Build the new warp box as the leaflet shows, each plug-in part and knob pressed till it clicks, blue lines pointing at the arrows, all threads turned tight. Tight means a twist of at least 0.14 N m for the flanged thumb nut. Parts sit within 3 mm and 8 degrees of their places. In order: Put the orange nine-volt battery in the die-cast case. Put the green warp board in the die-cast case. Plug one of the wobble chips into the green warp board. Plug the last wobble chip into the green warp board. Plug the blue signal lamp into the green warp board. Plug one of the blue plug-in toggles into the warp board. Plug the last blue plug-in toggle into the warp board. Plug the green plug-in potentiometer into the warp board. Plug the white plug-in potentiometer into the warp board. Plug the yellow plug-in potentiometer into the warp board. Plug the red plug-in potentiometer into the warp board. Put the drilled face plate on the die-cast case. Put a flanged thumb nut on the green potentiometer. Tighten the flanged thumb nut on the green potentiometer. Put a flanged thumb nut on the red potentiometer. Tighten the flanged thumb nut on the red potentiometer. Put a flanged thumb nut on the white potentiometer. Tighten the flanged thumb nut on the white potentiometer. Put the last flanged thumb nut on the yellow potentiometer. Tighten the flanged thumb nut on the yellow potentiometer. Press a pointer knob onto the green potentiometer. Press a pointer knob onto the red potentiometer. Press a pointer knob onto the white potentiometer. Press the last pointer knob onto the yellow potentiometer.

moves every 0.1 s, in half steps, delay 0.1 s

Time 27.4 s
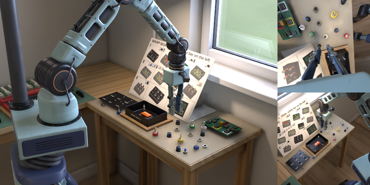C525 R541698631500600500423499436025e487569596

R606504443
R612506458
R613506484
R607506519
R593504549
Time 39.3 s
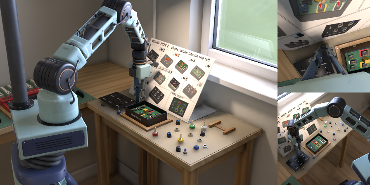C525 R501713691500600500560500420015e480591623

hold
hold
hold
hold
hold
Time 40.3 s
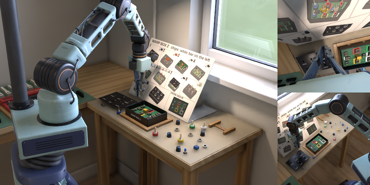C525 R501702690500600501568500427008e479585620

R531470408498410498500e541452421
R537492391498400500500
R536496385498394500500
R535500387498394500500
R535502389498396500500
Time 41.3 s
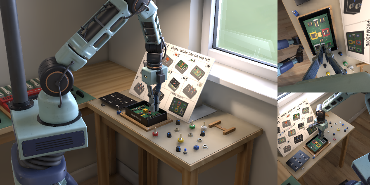C525 R517701641500600500577500564008e497570580

hold
hold
hold
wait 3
R500504502
R500508502
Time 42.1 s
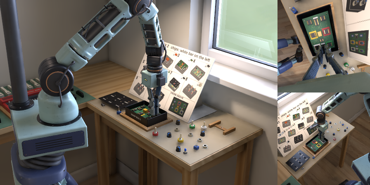C525 R517703641500600500577500564008e498571581

R500510500
R500508500
R500508500
R500508500
hold
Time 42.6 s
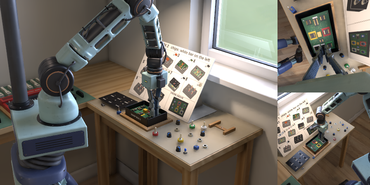C525 R517705641500600500577500564008e498573582

hold
R500510500
R500516500
R500522500
R502526500500500500500
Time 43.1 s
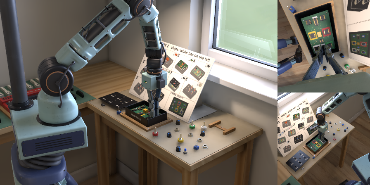C525 R517706641500600500577500564008e499573582

R500526500
hold
hold
R500518500
R500512500
R500508500
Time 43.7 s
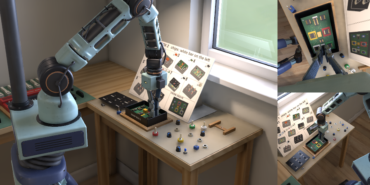C525 R517706641501600500577499564008e499573583

R500506500500500500510
R500504502500500500508
R500502502
R500502500
hold
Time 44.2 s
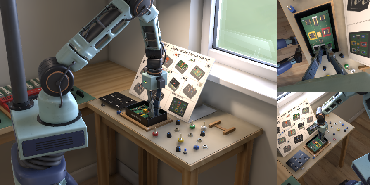C525 R517706641500600500577500564016e498573583

hold
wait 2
R498484502
R493466507500500500540
R474458531500500500540
R451464558500500500540e481492524
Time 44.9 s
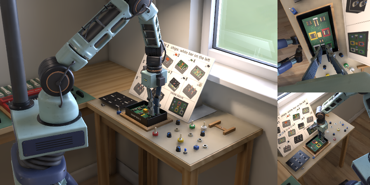C525 R516702642501600500577500564017e497571582

R435482578500498500540
R428500587500498502540
R424506592500498502540
R424508592500496500540
R426506590500496500540
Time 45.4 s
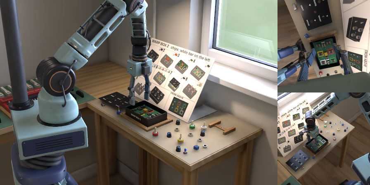C525 R499698663500600500576500565079e491572595

R424506592502496500535
R426506588
R435504578500498500500
R451504560
R468504538
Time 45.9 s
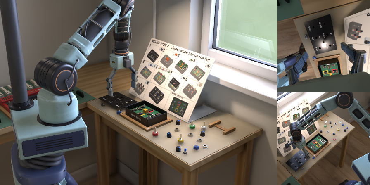C525 R480700686500600499574500567128e483581614

R484500518
hold
hold
hold
hold
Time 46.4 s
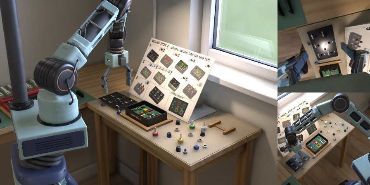C525 R475700692500600499574500567128e480583618

hold
hold
R500516500
R500532500
R502546502500498500500
R502550502
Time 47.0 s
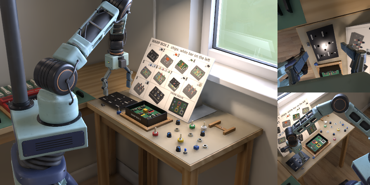C525 R475703692500600499574500567128e481585619

R500548500
R500536502
R500518500
R500504500
hold
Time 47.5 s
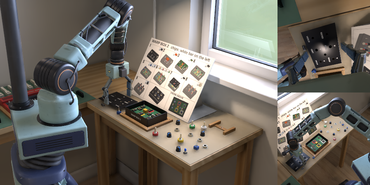C525 R475714692500600499573500568128e481591622

R500500500502500500478
hold
hold
hold
hold
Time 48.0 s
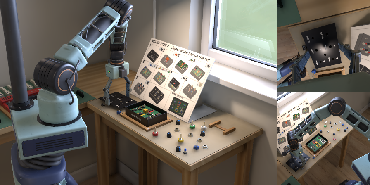C525 R475714692500600500573499568115e481590622

hold
hold
hold
R502494502
R507488505
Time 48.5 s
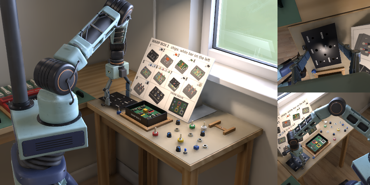C525 R475714692500600500573499568114e481590622

R509492507
R509500507
R507502505
hold
hold
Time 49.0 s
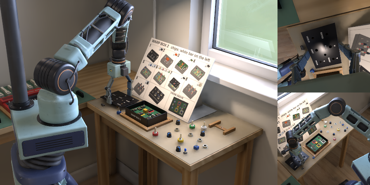C525 R477713693500600500573500568114e482591622

hold
R500502500
R498506500
R498508500
R500504500
R500498500
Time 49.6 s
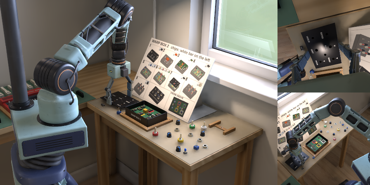C525 R477714693500600500574499568114e482592622

hold
hold
R500500500
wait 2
R500500500500500500510
R500500500500500500509
hold
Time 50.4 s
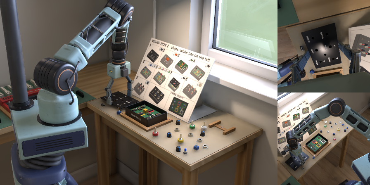C525 R477714693500600500573499568118e482592622

hold
hold
hold
R500482500
R494464497500500500460
R472450485500502500460
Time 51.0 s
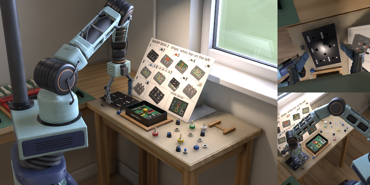C525 R477712693500600500573500568124e482591622

R448446472498506500460
R429458462498510500460
R423476459498512500460
R438488467500510500460
R457492479500508502460
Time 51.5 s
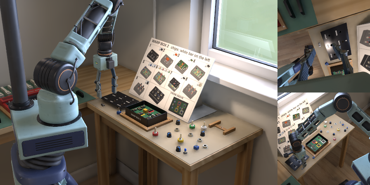C525 R461701685501600500578499562064e474577617

R478496489498504502464
R494500497
hold
hold
hold
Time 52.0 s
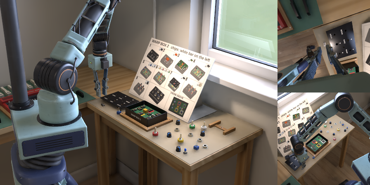C525 R457700683500600500580500560021e472574616

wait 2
R502514502500502500496
R502528504
R505544505500502500500
R504550503500504500500
R502546502
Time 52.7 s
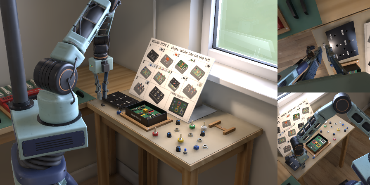C525 R458706684500600500581500559017e472578619

R500532502
R500516500
hold
hold
R500500500500500500483
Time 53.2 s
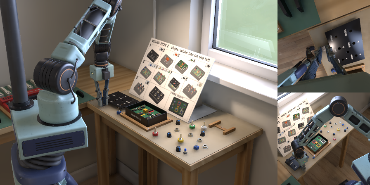C525 R458713684500600500581500558017e472582622

hold
hold
hold
hold
hold
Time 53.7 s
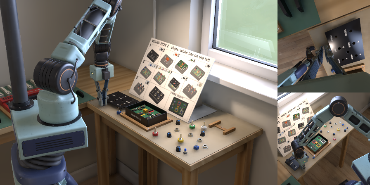C525 R458713684500600500581500558008e472582622

hold
hold
R500478500
R500458500500504500500
R502446500500522500500
